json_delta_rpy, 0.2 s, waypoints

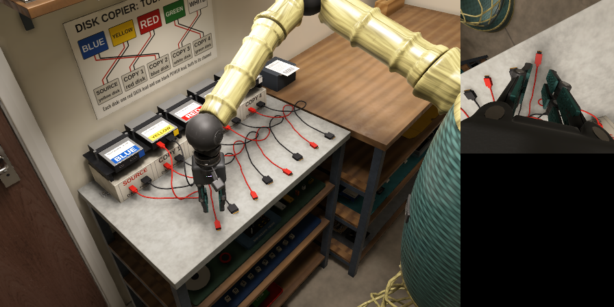R 659 -15 76, 1 1 -100, 91 41 1, 30. Camera 310 626 861, 31 -69 -65, -93 -35 -7

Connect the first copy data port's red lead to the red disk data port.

{"arm": {"position": {"x": -6.6, "y": 6.4, "z": -15.7}, "rotation": {"roll": 0.0, "pitch": 0.0, "yaw": 6.7}}}
